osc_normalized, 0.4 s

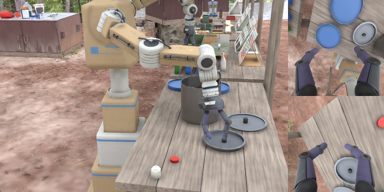R 462 -568 127, 15 -33 -93, -78 54 -32, 47, tips 0 -32 146, 0 31 147. L 390 278 254, 0 0 -100, 35 -94 0, 99, tips 0 58 146, 0 -57 147. Base. Camera 302 -1697 722, -9 93 -36, 100 9 -3

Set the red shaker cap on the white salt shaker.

[-0.437, 0.050, -0.111, 0.230, 0.106, 0.024, 0.26, 0.000, 0.000, 0.000, 0.000, 0.000, 0.000, -0.002, -0.002, 0.001, 0.000, 0.000, 0.000, -0.57, 0.000, 0.000, 0.000, 0.000, 0.000, 0.000, 0.000, 0.000, 0.000]
